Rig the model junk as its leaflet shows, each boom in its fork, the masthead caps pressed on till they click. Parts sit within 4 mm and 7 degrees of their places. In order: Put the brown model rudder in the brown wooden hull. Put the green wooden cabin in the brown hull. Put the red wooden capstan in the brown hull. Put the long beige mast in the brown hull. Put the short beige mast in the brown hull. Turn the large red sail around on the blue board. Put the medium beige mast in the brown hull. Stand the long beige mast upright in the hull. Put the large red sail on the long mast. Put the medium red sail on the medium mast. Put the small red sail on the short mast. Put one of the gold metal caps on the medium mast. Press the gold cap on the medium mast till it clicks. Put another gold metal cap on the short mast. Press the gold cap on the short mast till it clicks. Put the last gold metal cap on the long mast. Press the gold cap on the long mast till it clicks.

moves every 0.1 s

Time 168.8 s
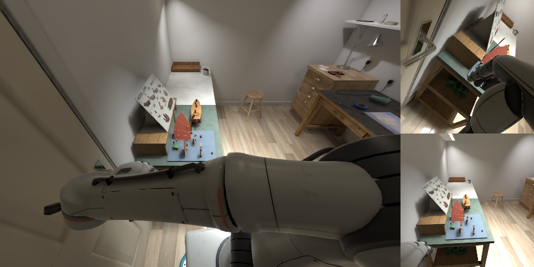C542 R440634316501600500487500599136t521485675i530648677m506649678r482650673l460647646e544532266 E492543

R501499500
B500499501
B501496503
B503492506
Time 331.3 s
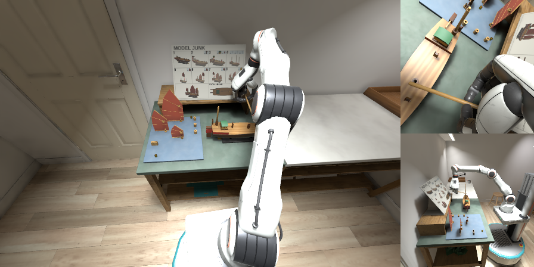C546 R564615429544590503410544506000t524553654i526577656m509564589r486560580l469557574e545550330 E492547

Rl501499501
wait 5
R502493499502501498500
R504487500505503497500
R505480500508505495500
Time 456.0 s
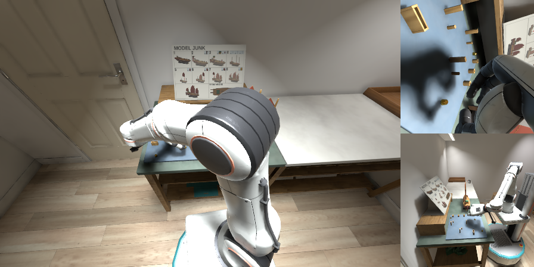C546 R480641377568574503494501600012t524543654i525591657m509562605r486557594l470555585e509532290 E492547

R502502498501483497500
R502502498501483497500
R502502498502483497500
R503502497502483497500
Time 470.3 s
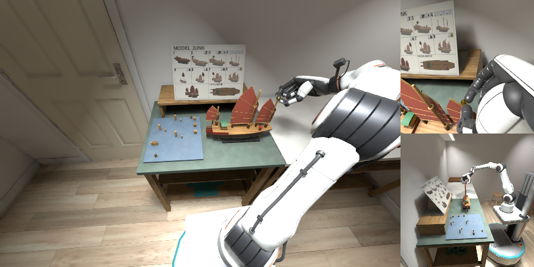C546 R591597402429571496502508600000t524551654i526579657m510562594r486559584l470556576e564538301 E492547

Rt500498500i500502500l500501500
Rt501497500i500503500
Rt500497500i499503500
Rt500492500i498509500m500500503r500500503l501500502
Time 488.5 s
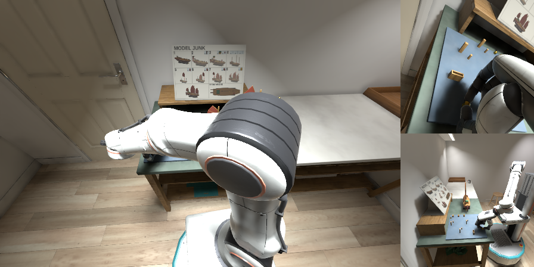C545 R442648363501600502528497596000t524550654i526579656m509564589r486561580l469559574e513529283 E492547

hold
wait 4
R501490500
R502479500
R508468503500498500500
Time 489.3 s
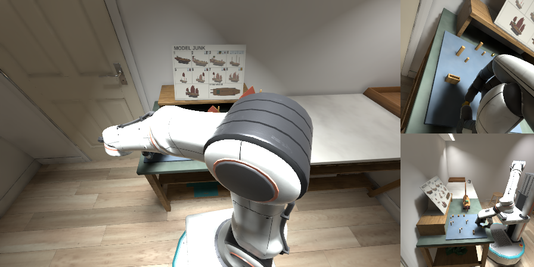C545 R442642363501600503528497596000t524550654i526579656m509564589r486561580l469559574e515529282 E492547

R516463507500496500500
R529465513500492500500
R539472518501489500500
R543477521501488500500
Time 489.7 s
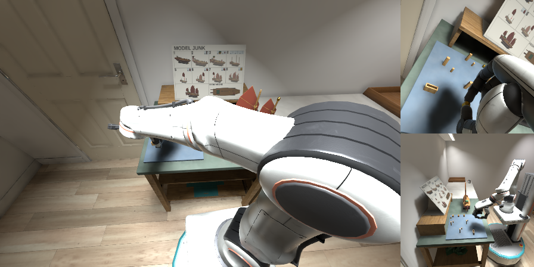C545 R456628370500600503515497599000t524550654i526579656m509564589r486561580l469559574e528526275 E492547

R545478522501488500500
R545479522501488500500
R545479521502488500500
R544480521502489500500
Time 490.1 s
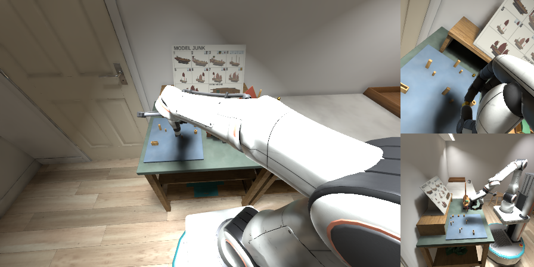C545 R475620380499600504495496600000t524550654i526579656m509564589r486561580l469559574e538527264 E492547

R542481520502489500500
R539482519502490499500
R538482518501490499500
R537484517501490499500
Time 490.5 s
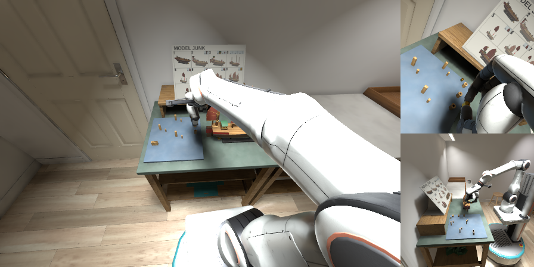C545 R492612388498600504480495598000t524550654i526579656m509564589r486561580l469559574e537527258 E492547

R536483518502490499500
R536484517501491499500
R537483518501490500500
R539482520501489500500
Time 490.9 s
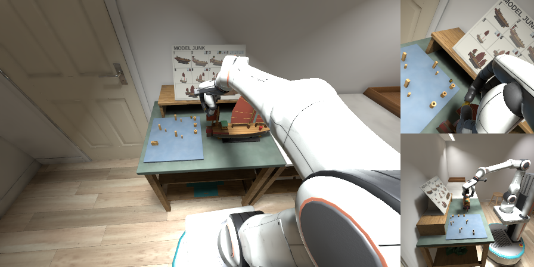C545 R507605396497600506465494593000t524550654i526579656m509564589r486561580l469559574e533527260 E492547

R540482520501489499500
R538484518501490499500
R530491514501492499500
R517503508500495500500
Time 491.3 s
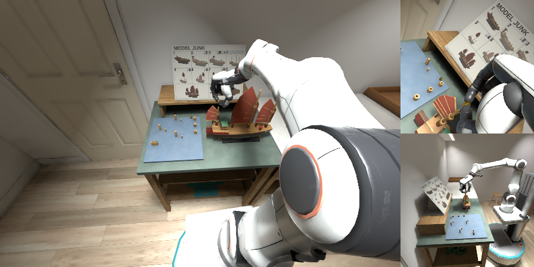C546 R522599403496600506452493587000t524550654i526579656m509564589r486561580l469559574e532526270 E492547

R507508503
R502504500
hold
hold
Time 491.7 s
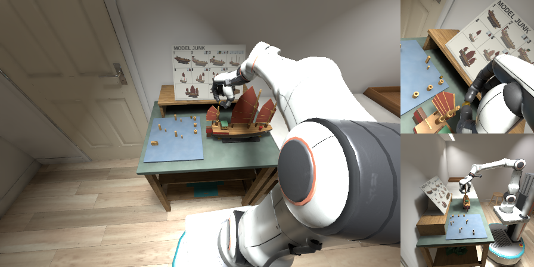C546 R523601404496600506451493587000t524550654i526579656m509564589r486561580l469559574e532526272 E492547

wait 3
R500500499
hold
R500500499
hold
hold
R498504499
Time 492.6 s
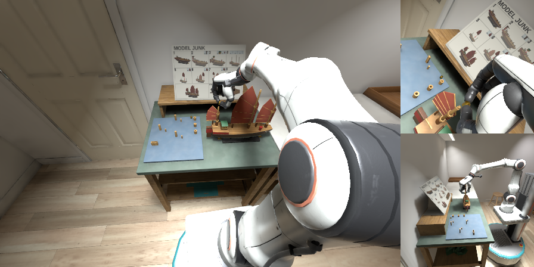C546 R522602404496600506451493587000t524550654i526579656m509564589r486561580l469559574e532526271 E492547

R497508498
R498508499501500500500
R499505499
R500505499
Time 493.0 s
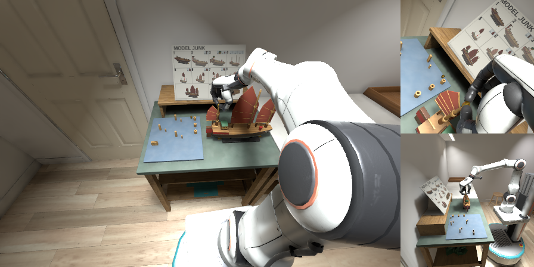C546 R521605403496600506451493587000t524550654i526579656m509564589r486561580l469559574e532526271 E492547

R501504500
R501502500
R500500499
hold
hold
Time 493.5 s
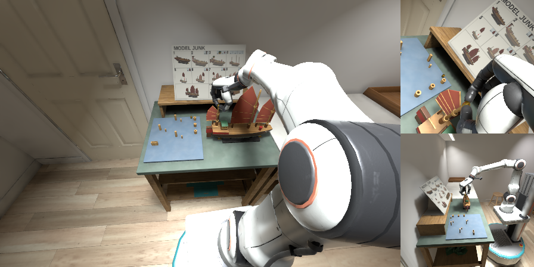C546 R521606403496600507451492587000t524550654i526579656m509564589r486561580l469559574e532526271 E492547

R500501500
hold
R501501499
hold
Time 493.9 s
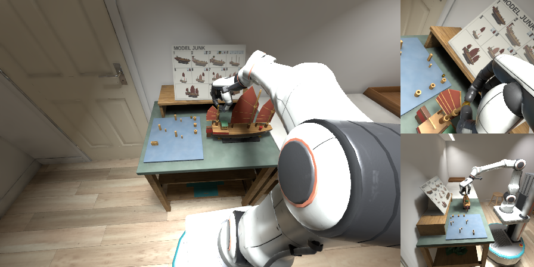C546 R522607403496600507451493587000t524550654i526579656m509564589r486561580l469559574e532526271 E492547

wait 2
Rt500503499i500497499l500499500
Rt501500500i500499500r500500499l500500501
Rt500499500i500501500r500500499l500501500
Rt500498500i500502500r500500501l501501500
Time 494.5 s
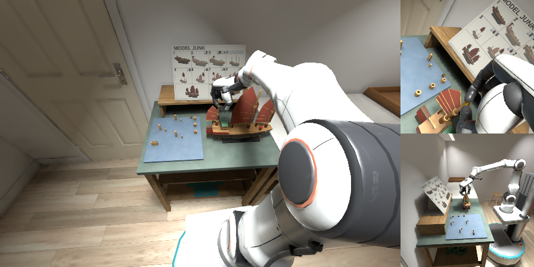C546 R522607403496600507451492587002t524549654i526580657m509564589r486561579l468559574e532526271 E492547

Rt500498499i500502499r500500501l501500500
Rt500497500i500503500r499500500
Rt500493500i499509499m500499506r500499502l500499502
Rt501495501i499508500m500499508r500500505l501497507
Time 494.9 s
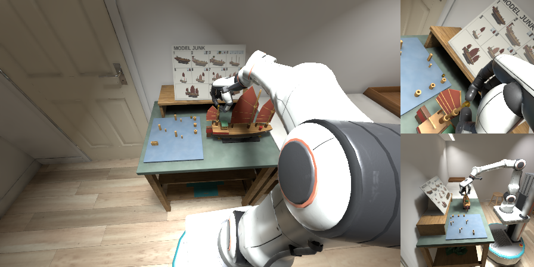C546 R522607403496600507451492587008t524545654i526585656m509563590r485560580l468559574e532526271 E492547

Rt501498501m500501510r500498506
Rm500500509r500496506l500500504
Rm500499507r500497506l501500502
Rm500498505r500498505l501500502
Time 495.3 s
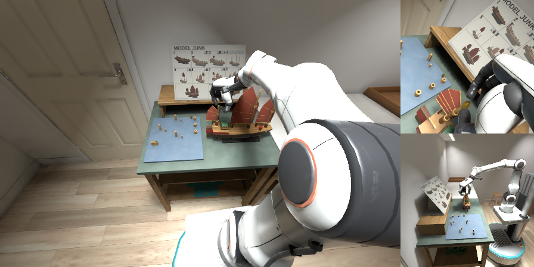C546 R522607403496600507451493587012t525543655i525590656m509562602r486557589l469557581e532526271 E492547

Rm499500503l501500502
Rr500500503l500500502
Rm500500501r500501502
Rr500501502l501499501
Rl501499501
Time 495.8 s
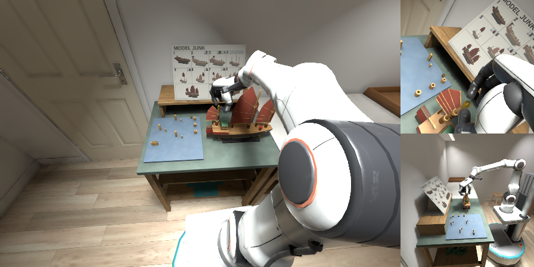C546 R522607403496600507451492587012t525543655i525590656m509562605r486557593l470556584e532526271 E492547

R500495499
R500488499
R502485496
R506489491
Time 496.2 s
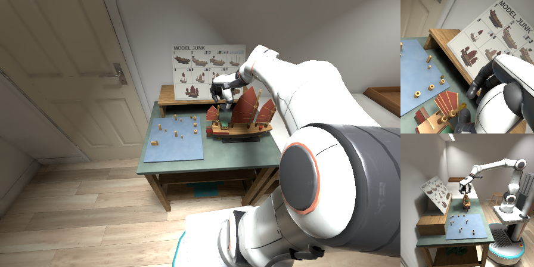C546 R522602402496600507451492587012t525543655i525590656m509562605r486557594l470556584e532526270 E492547

R508495487
R508500488
R505503492
R502505496
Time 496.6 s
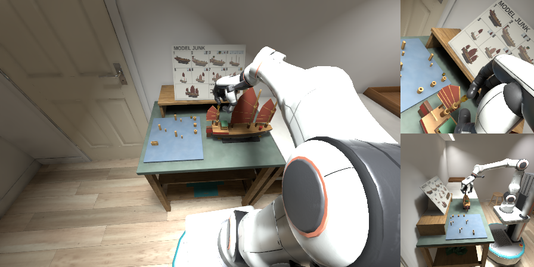C545 R525603398496600507451492587012t525543655i525590656m509562605r486557594l470556584e531526266 E492547

R501505499
R500505500
R500505499
hold
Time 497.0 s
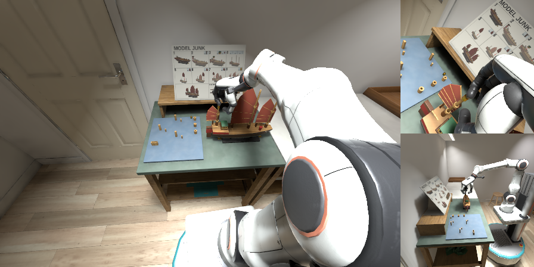C545 R525604398496600507451492587011t525543655i525589655m509562605r486557594l470556584e531526266 E492547

Ri499502502
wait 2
R501502499i499503503
R501501498
R501500498
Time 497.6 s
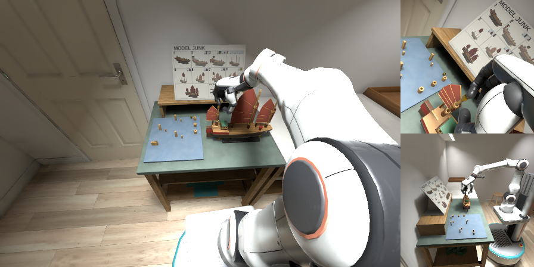C545 R525603398496600507451492587012t525543655i524591657m509562605r486557594l470556584e531526266 E492547

R500499499
R500497500
R500497500
R500497499i500499499
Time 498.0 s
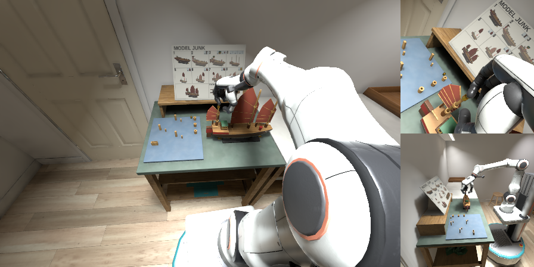C546 R525602397496600507451492587012t525543655i524592658m509562605r486557594l470556584e531526265 E492547

hold
hold
Ri500499499
hold
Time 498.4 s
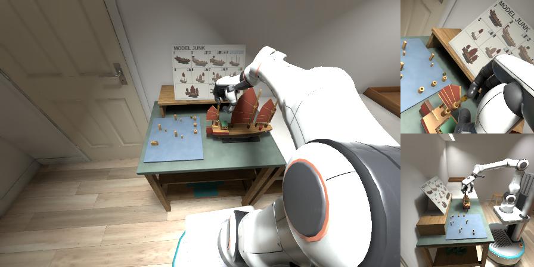C546 R525602397496600507451492587012t525543655i524591657m509562605r486557594l470556584e531526265 E492547

hold
hold
hold
hold
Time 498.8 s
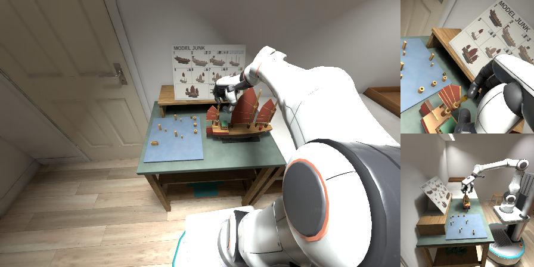C546 R525602397496600507451492587012t525543655i524591656m509562605r486557594l470556584e531526265 E492547

R499491500500503501500t499502500i500498500
R496482500500507501500t500502499i500498499m500500499r500500499
R489480502500511501500t500501500i500498500m499500500r500501500
R482485505501514502500t500501499i500498499r500500499
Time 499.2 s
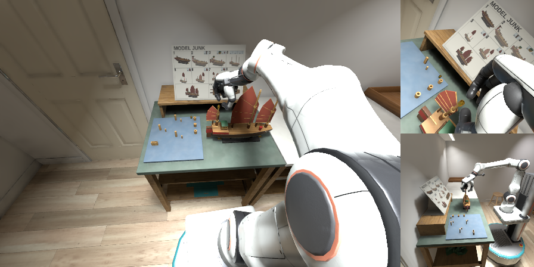C546 R522596398495600507461492592009t524545654i525589656m509561605r486557593l470556584e531527263 E492547

R477495508501516503500t500500501i500499500m500500501r500500501
R473502510501517503500t500501499i500498499m500501500r500500499
R473505511501517503500t500499500i500501500m500501501r500500501
R474506511502517503500t500499500i500500501
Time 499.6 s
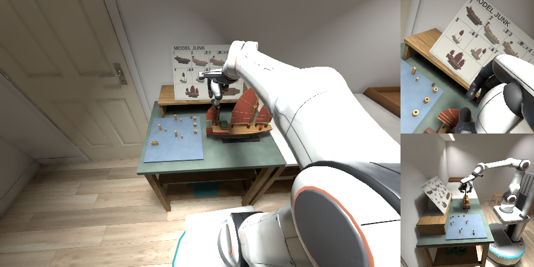C545 R511596403493599509486490598009t524545654i525589656m509562605r486557593l470555584e533527262 E492547

R477508511502517503500t500500501i500500501m500500501
R479510511502516503500
R482512512502517504500
R485515512502518504500
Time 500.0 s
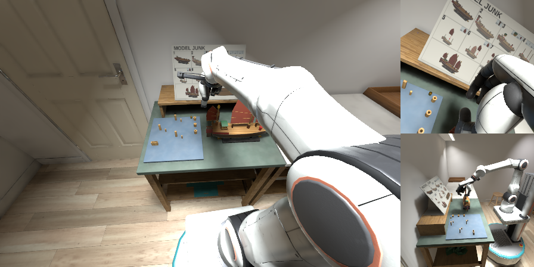C546 R502600408491599513512488599009t524545655i525589657m509562606r486557594l470555585e533526267 E492547

R487517512501518503500
R489518513501518503500
R490519513501518503500
R490519512501518503500
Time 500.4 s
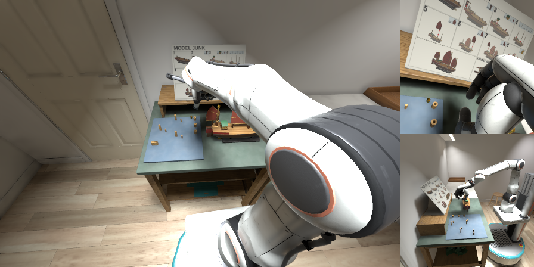C546 R497608414491598516539488591009t524545655i525589657m509562606r486557594l470555585e530526277 E492547

R490518512501517503500
R490519512501517503500
R490519512501518503500
R490519512501518503500
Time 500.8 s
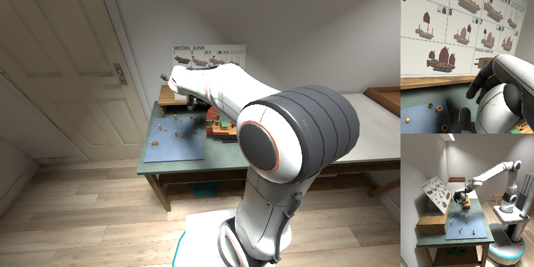C546 R492617420491598520563490577009t524545655i525589657m509562606r486557594l470555585e524528288 E492547

R490518511501518503500
R490519512501518503500
R490519512501517503500
R490520512500517503500
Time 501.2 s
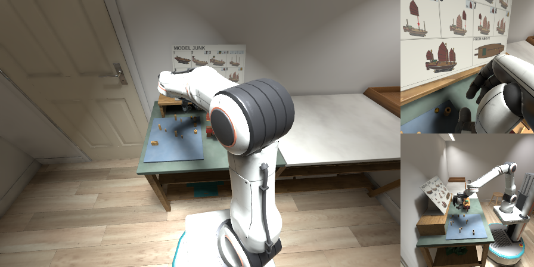C546 R487625425493597524582492557009t524545655i525589657m509562606r486557594l470555585e516533301 E492547

R492524513500517503500
R495531515501516503500
R498534515501514503500
R500532513501511503500
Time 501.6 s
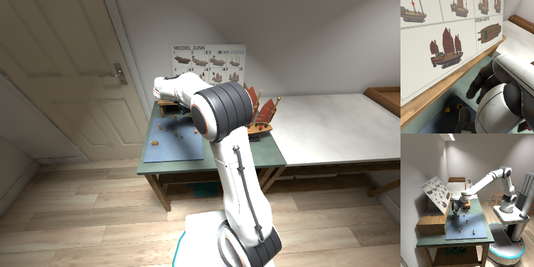C546 R485638432495596526594496535009t524545655i525589657m509562606r486557594l470555585e507542315 E492547

R501527510501508502500
R501520507501506501500
R501511504
hold
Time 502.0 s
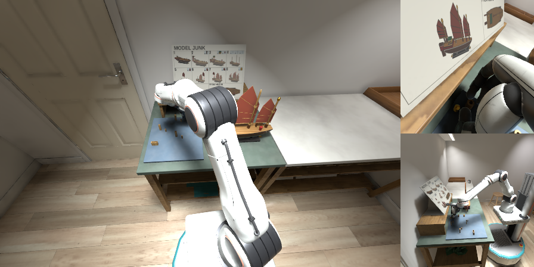C546 R485648436496596527597497525009t524545655i525589657m509562606r486557594l470555585e504548322 E492547

hold
hold
R501499499
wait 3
R502498499
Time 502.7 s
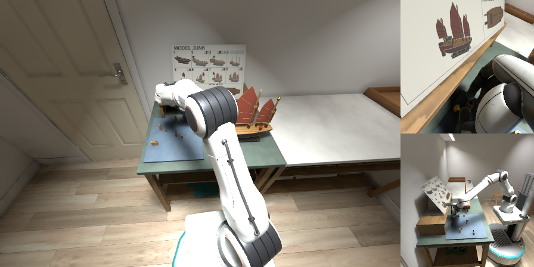C546 R485648436496596528597497526009t524545655i525589657m509562606r486557594l470555585e504548321 E492547

hold
R501499499
hold
R500501501
R499506506
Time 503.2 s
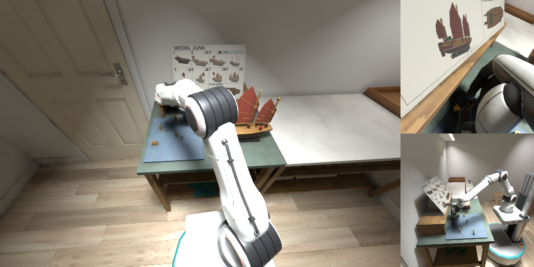C546 R485648436496596528597497526009t524545655i525589657m509562606r486557594l470555585e504548322 E492547

R499512509499500500500
R499515507
R499514504
R499511501
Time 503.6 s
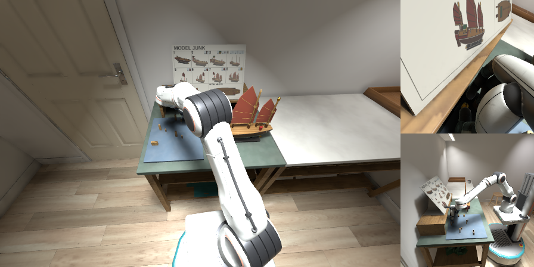C546 R484654439496596526597497526009t524545655i525589657m509562606r486557594l470555585e502552326 E492547

R499507500
R500503499
hold
hold
Rt500504500i500496500
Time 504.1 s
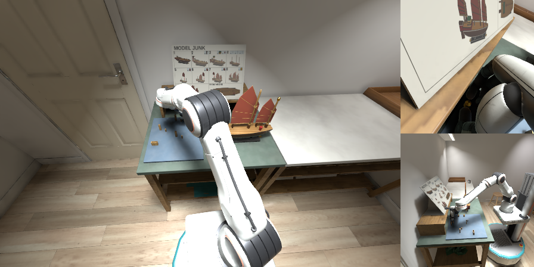C546 R484656439496596527597497526009t525545655i525589657m509562605r486557594l470555585e502553326 E492547

Rt500505500i501494500
hold
Rt500503500i501494500
Rt500502500i500494500
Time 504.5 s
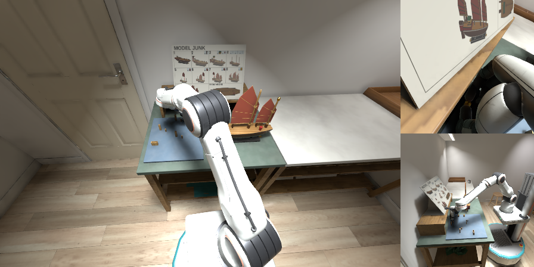C546 R484656439496596527597497526000t525550655i526582657m509562605r486557594l470555585e502553326 E492547

Rt500502500i500494500
Rt500500499i500498498r500500499
R501501499t500502498i500497497m500500497r500501497l500500498
Rt501504497i501495496m500500495r500500496l501500496
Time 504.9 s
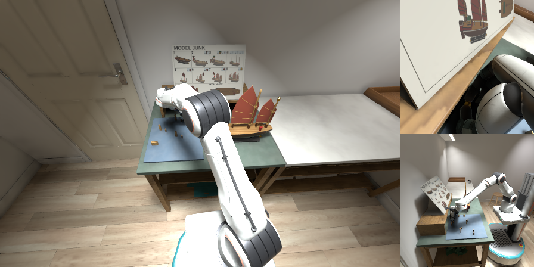C546 R484656439496596527597497526000t524550654i526581656m509562604r486557592l470556583e502553326 E492547

Rr500500496l501501496
Rt501506498i501495498m500500495r500500496l501501496
Rm500500496r500500496l501501496
Rm500500496r500500496
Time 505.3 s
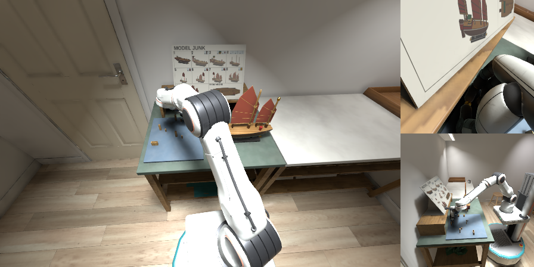C546 R484656439496596527597497526000t525551654i526580656m509562598r486557587l470557578e502553326 E492547

Rm500500496r500501496l500501497
Rt500504499m500500496r500501496l500501497
R501497499t500502500i501497499m500500496r499501496l500501497
R502490498m500501496r499501497l500501498
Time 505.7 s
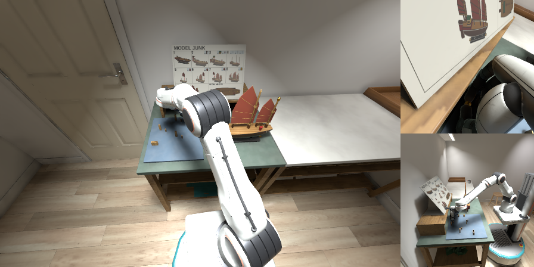C546 R484656439496596526597497526000t525551654i526581657m509562593r486558582l470558574e502553326 E492547

R503484497t500502499i500498499m500501498r499502499
R503482497m500501501r500502501l500500501
R503485497m500500503r500501502
R502491498l501499502
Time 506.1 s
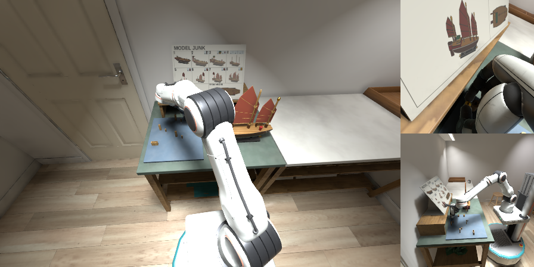C546 R485649438496596527597497526000t525551654i526581657m509563593r486560583l469558575e503550324 E492547

hold
hold
Rm500500501r500500501l501499500
hold
Rl501499500
Rl501499500
hold
Rl501499500
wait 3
R501491494500499500500
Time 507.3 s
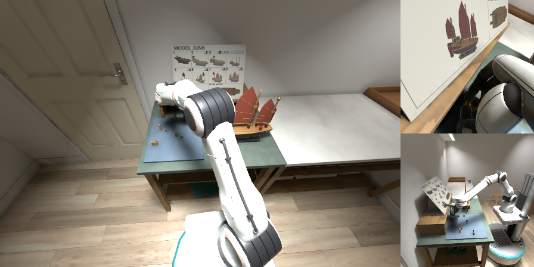C546 R485649438496596527597497526000t525551654i526581657m509563594r486559585l470556576e503550324 E492547

R502481489500498500500
R503469483500496500500
R506463480500493500500
R510458480500488500500
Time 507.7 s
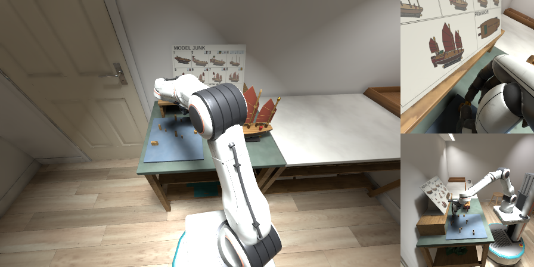C546 R486637432494596527595497532000t525551654i526581657m509563594r486559585l470556576e508541314 E492547

R514457481500484500500
R516459482500482500500
R516460483499482500500
R516460484499483500500
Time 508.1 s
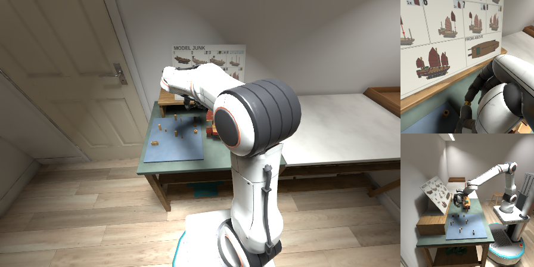C546 R491620424487596524583497556000t525551654i526581657m509563594r486559585l470556576e520531297 E492547

R515460484500483500500
R517461483500482500500
R519461483500482500500
R523463485500482501500
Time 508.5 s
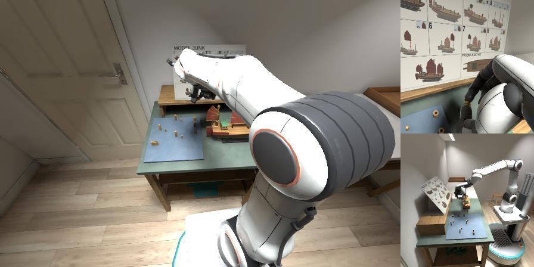C546 R498603417481596520564497577000t525551654i526581657m509563594r486559585l470556576e529527280 E492547

R528465486500482500500
R532469487500483500500
R535471488500483500500
R537476489500484500500
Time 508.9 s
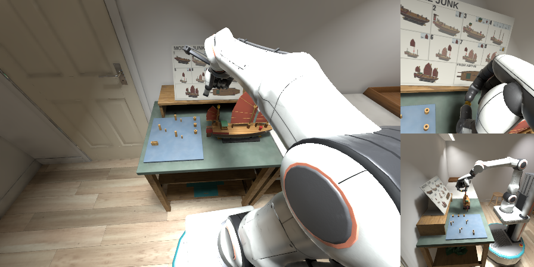C545 R510589411476596514542497591000t525551654i526581657m509563594r486559585l470556576e533526268 E492547

R539478490500485500500
R540480491500485500500
R540480491500485499500
R542479491500484499500
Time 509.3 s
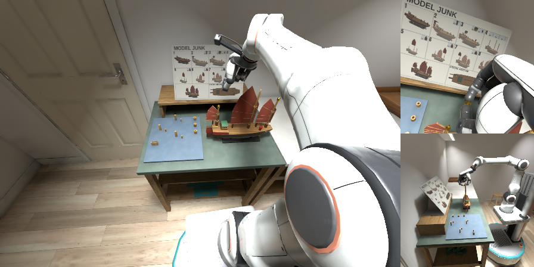C546 R528580407474596508520497598000t525551654i526581657m509563594r486559585l470556576e532527265 E492547

R545478490500483499500
R547478490500483500500
R547478490499483500500
R547481491499482499500
